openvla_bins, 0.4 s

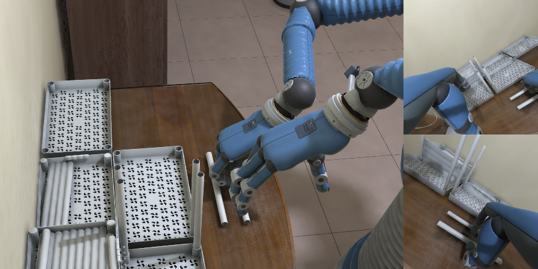R 102 132 1768, -3 74 67, -99 8 -14, 11, tips 30 49 176, 31 102 179, 11 70 119, -19 64 106. L 169 113 1364, -3 75 67, 99 -7 13, 154, tips 27 17 196, 37 -167 198, 7 -168 200, -22 -169 194. Camera 1978, 4 -75 -67

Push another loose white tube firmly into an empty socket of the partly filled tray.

133 136 136 128 128 128 18 128 128 128 128 128 128 128 128 128 128 128 128 128 128 128 128 128 128 255 128 128 128 128 128 128 128 128 128 128 128 128
